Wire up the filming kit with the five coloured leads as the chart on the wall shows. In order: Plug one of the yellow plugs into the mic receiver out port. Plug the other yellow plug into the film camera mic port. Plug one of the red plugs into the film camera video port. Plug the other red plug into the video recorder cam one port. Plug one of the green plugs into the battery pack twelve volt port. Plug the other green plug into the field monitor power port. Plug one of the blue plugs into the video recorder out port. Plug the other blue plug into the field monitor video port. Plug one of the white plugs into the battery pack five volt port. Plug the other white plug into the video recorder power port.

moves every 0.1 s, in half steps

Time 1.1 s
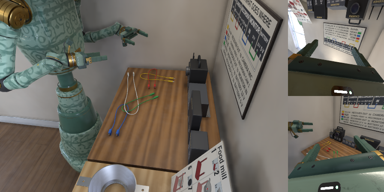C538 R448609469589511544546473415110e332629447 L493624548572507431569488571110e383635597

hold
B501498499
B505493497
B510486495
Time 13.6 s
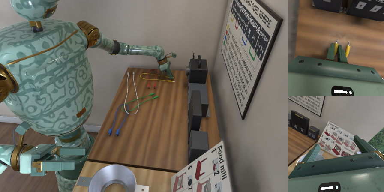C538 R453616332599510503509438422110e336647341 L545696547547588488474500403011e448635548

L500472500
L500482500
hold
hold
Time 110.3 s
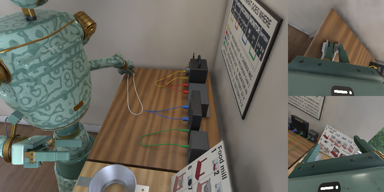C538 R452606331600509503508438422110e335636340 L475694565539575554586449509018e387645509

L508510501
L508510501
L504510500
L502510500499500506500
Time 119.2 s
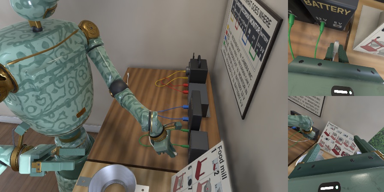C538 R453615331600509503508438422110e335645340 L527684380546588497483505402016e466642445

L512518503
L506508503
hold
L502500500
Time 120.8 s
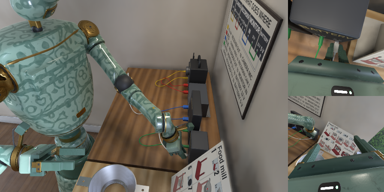C538 R453615331600509503508438422110e335645340 L539686380546589496485503401016e473635443

L506500499
L510498499
L514498498
L520498496
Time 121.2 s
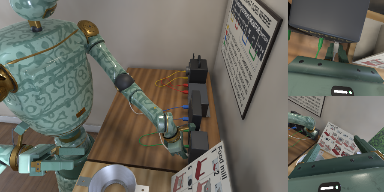C538 R452615332600509503508438422110e335645340 L540686380545589496485503401016e474632442

L524498495
L522498495
hold
hold
hold
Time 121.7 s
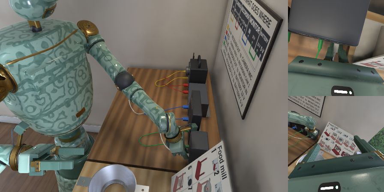C538 R452615332600509503508438422110e335645340 L541686380545589496485504401016e475629440

L508498497
L500498500
L498498500
L496498500
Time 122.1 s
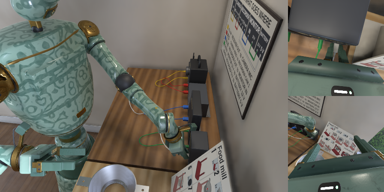C538 R453615331600509503508438422110e335645340 L541686380546589496485503401016e474632442

L496498500500500498500
hold
hold
L498498500500500500510
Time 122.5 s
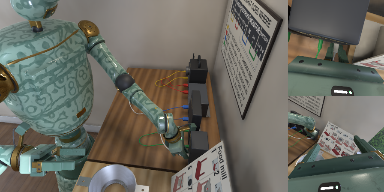C538 R453615331600509503508438422110e335645340 L541686380547588496485503401016e474632442

L498496500500500500509
L496490500
L494486501
L488476501
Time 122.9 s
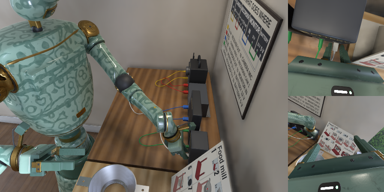C538 R453615331600509503508438422110e335645340 L540684380547588495485503401025e474633442

L480464502
L470456506
L466458506
L467466506
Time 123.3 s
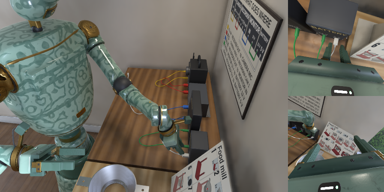C538 R453615331600509503508438422110e335645340 L534676380547588495484503401025e470638444

L470476506
L480488504
hold
hold
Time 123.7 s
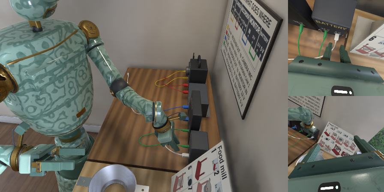C538 R453615331600509503508438422110e335645340 L530673381547588495485503401025e467641444

hold
L500498500e506496503
R498490502e502494500 L500490500e506488503
R498476502e502482500 L500476500e502474502
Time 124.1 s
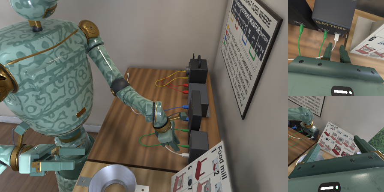C538 R453615331600509503508438422110e335645340 L530672381547588496485503401025e468639444

R498462502e502468498 L498460500e498460500
R498450500e503458494 L498448500e498450498
R498448500e503456494 L498448500e498450498
R500456500e502460498 L500454500e498452500
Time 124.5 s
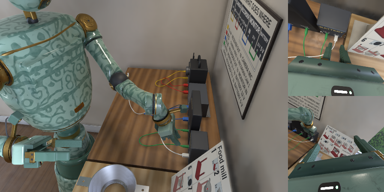C538 R452605331600509503508438422110e336637339 L530662381547588496485503401025e468630444

R500462502e500462500 L500460500e498454502
R500462502e500462500 L500464500e498456502
R500458500e500460498 L498462500e498456502
R500460500e500460500 L498460500e498456502
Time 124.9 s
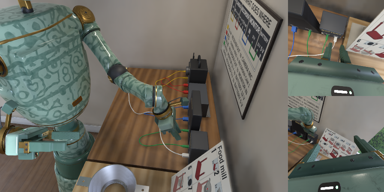C538 R453596332600509503508438422110e336628339 L530654381547588496485503401025e467620444

R500462500e500460500 L500460500e498454502
R500462500e498460500 L500462502e500454502
R500470500e497460504 L500470502e498456502
R500482500e495472507 L500484500e498468502
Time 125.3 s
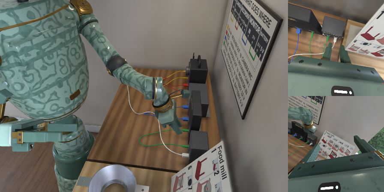C538 R453588331600509503508438422110e336619339 L530646381547588496485503401025e467610444

R500496502e496488502
hold
hold
hold
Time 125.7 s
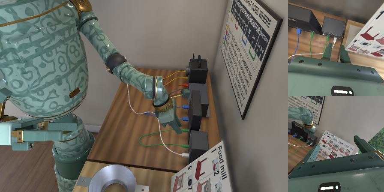C538 R453588331600509503508438422110e335618339 L530646381547588496485503401025e467608445

L497496504
R498498500 L482494518498492500500
L467494540494484501500
L456498568492474501500
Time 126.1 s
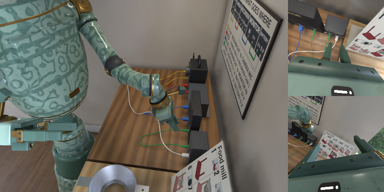C538 R453588331600509503508438422110e335618339 L526645385547588496490501400025e463613447

L451506595492466499500
L449514611492462499500e432570555
L450518619492462499500e440564568
L455520622492462499500e438556570
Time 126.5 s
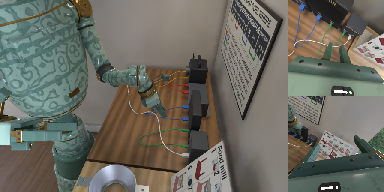C538 R453588331600509503508438422110e335618339 L516647407547588501515493401025e449628459

L455522622492464497500e436548570
L454522620494464497500e434540573
L457522622494466497500
L459524622494466497500
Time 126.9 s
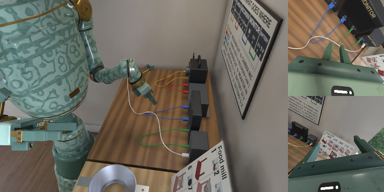C538 R453588331600509503508438422110e335618339 L506652433548587507540485409025e435638475

L460524620494466497500
L459524622495466495500e432508587
L461524622495468495500e437500594
L461524622495468495500e435492595
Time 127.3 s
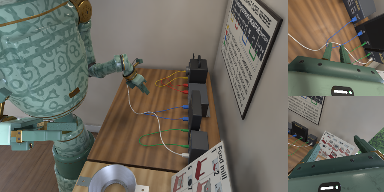C538 R453588331600509503508438422110e335618339 L497657459549586514560478423025e420640494

L461524622495468493500
L463524621495468493500
L462524620495470493500e435462591
L462524618495470493500e436452588
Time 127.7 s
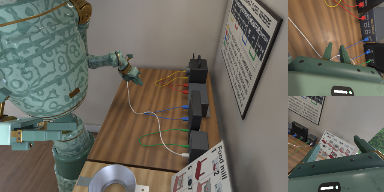C538 R453588331600509503508438422110e335618339 L489663485549585521575472440025e405634514

L464524619497468492500e437446578
L464524619497468492500e438440568
L462526618497468490500e441438558
L463528621497468490500e443438547
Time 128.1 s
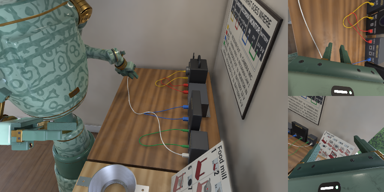C538 R453588331600509503508438422110e335618339 L481668511548582530585465460025e392621530

L463528621497468490500e450444534
L462528620499468490500e456452522
L462530618501466490500e463462511
L462532620501464490500e464482484
